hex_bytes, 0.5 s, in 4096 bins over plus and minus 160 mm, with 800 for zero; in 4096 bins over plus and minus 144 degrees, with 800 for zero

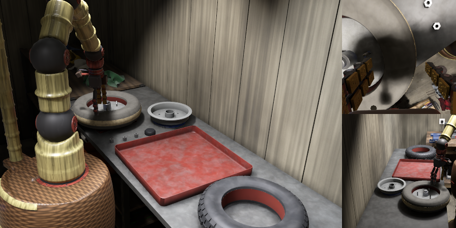R -321 714 1605, 1 99 10, -7 10 -99, 100. Base. Camera 849, 1 42 91, 100 -3 0

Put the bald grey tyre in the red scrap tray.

8037FA9A08008008003D7800800800
